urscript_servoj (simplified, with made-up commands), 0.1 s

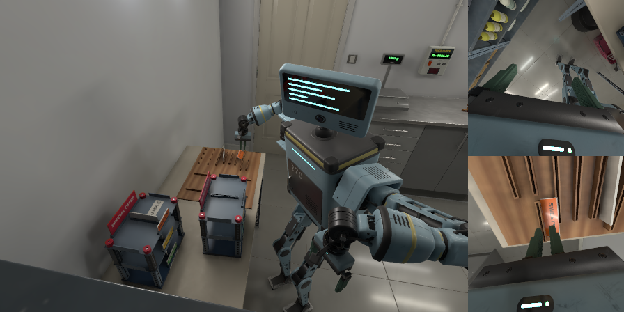R joints 99 126 -111 107 -96 67 -81, 106 -658 80, 0 -1 -100, 88 -47 0, 15. L joints 22 109 4 131 113 -88 40, 286 392 317, 0 0 -100, 0 -100 0, 110. Torso joints 499. Base. Camera 694 672 1032, -30 -76 -58, -93 37 0
right: servoj([1.7299, 2.1948, -1.9334, 1.8600, -1.6685, 1.1740, -1.4055])
right: rq_move(220)
left: servoj([0.3804, 1.8968, 0.0698, 2.2867, 1.9706, -1.5386, 0.6957])
left: rq_move(0)
set_torso([0.499])
set_base([0.000, 0.000, 0.0000])

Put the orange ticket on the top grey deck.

right: servoj([1.7270, 2.1889, -1.9285, 1.8561, -1.6644, 1.1760, -1.3001])
right: rq_move(127)
